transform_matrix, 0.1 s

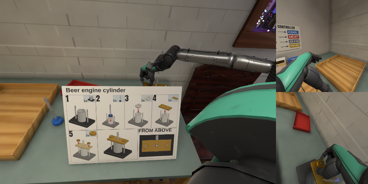R 473 -467 142, -2 -1 -100, 100 -1 -2, 18, tips 15 24 125, 16 70 125, 7 45 71, -10 42 63, -22 41 57. L 485 249 204, 61 -41 -67, -78 -48 -41, 96, tips 15 12 123, 21 -106 124, 4 -106 125, -13 -107 122, -28 -104 102. Base. Head -41 37. Camera 107 -57 555, 54 -53 -66, -65 -75 6
right matrix: 0.015 1.000 -0.016 0.473 1.000 -0.015 -0.005 -0.467 -0.005 -0.016 -1.000 0.142; gripper: 0.018; thumb: 0.015 0.024 0.125; index: 0.016 0.070 0.125; middle: 0.007 0.045 0.071; ring: -0.010 0.042 0.063; little: -0.022 0.041 0.057
left matrix: 0.151 -0.775 0.613 0.485 -0.774 -0.478 -0.414 0.249 0.614 -0.412 -0.673 0.204; gripper: 0.096; thumb: 0.015 0.012 0.123; index: 0.021 -0.106 0.124; middle: 0.004 -0.106 0.125; ring: -0.013 -0.107 0.122; little: -0.028 -0.104 0.102
base: 0.000 0.000 0.000
head: -0.717 0.644

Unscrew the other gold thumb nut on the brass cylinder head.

right gripper: 0.000; thumb: 0.017 0.036 0.123; index: 0.016 0.058 0.123; little: -0.021 0.041 0.056
